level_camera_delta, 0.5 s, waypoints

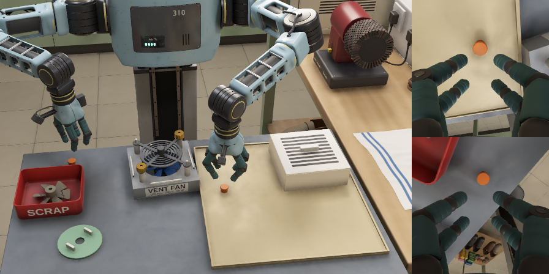R -345 894 1158, 6 100 5, -63 0 77, 30, tips 18 -23 131, 19 23 131, -19 23 131, -19 -23 131. L 54 914 1056, 1 100 9, -98 -1 18, 30, tips 19 23 131, 19 -23 131, -19 -23 131, -19 23 131. Base. Camera 977, 0 61 79, 100 0 0

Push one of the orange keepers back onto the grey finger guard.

R494555506500485499501t500501500i500499500m500500500r500500500 L500507499499497500501t500500500i500501500m500500500r500500500 B500500500
